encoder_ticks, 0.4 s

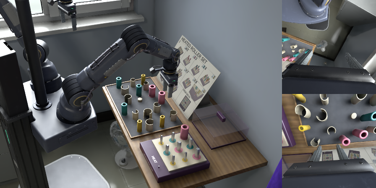R joints 12 39 7 87 -29 56 29, 524 -283 133, 0 0 -100, 31 95 0, 50. L joints -32 -15 -15 111 -23 90 19, 282 257 370, 0 0 -100, 0 100 0, 110. Torso joints 531. Base. Camera -458 -1268 1161, 51 62 -60, 78 -62 2
2179,2495,2122,3034,1714,2681,2373,50,1679,1876,1872,3309,1785,3075,2263,110,531,0,0,2048

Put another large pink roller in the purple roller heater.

2103,2585,2131,2982,1688,2675,2473,53,1679,1875,1873,3308,1785,3077,2263,110,530,0,0,2048
